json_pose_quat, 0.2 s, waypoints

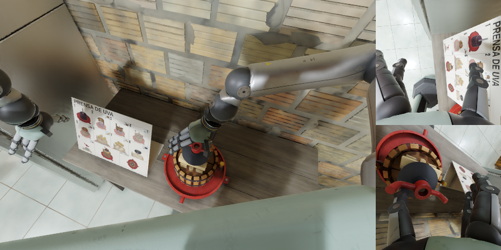R 402 -60 288, 0 38 -92, -1 92 38, 126, tips 0 -74 145, 23 74 146, 0 74 147, -23 70 150. L 504 438 332, 26 33 -91, 77 -64 0, 126, tips 0 76 145, 23 -102 129, 0 -74 146, -23 -101 130. Base. Camera 125 -10 870, 54 -8 -84, -15 -99 0
{"right": {"position": [0.402, -0.060, 0.288], "rotation": [0.002, -0.004, 0.981, 0.195], "gripper": 0.126, "thumb": [0.000, -0.074, 0.145], "index": [0.023, 0.074, 0.146], "middle": [0.000, 0.074, 0.147], "ring": [-0.023, 0.070, 0.150]}, "left": {"position": [0.504, 0.438, 0.332], "rotation": [0.094, -0.883, -0.416, -0.194], "gripper": 0.126, "thumb": [0.000, 0.076, 0.145], "index": [0.023, -0.102, 0.129], "middle": [0.000, -0.074, 0.146], "ring": [-0.023, -0.101, 0.130]}, "base": [0.000, 0.000, 0.000]}

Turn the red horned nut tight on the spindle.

{"right": {"position": [0.376, -0.036, 0.288], "rotation": [0.000, -0.004, 0.985, 0.173], "gripper": 0.125, "thumb": [0.000, -0.077, 0.145], "index": [0.023, 0.075, 0.146], "middle": [0.000, 0.074, 0.146], "ring": [-0.023, 0.076, 0.146]}, "left": {"middle": [0.000, -0.074, 0.147], "ring": [-0.023, -0.102, 0.129]}, "base": [0.000, -0.001, 0.000]}
